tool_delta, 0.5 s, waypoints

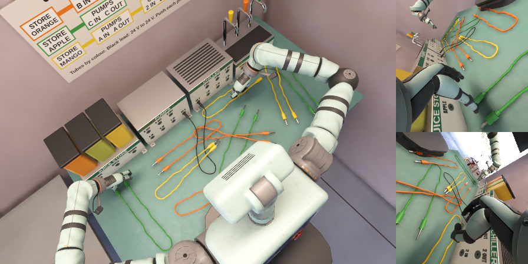R 70 956 569, -8 99 8, -77 -1 -64, 13, tips 15 22 91, 14 57 92, 5 37 62. L -415 1021 221, -5 100 7, -76 1 -65, 66, tips 13 1 104, 17 -77 106, 3 -80 105. Base. Camera 1104, -10 92 39, 99 10 0

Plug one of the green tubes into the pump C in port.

R500500500500500500501t500500500i500501500m500500499 L501500512500500500469t499487500i500519499m500523500 B500500500
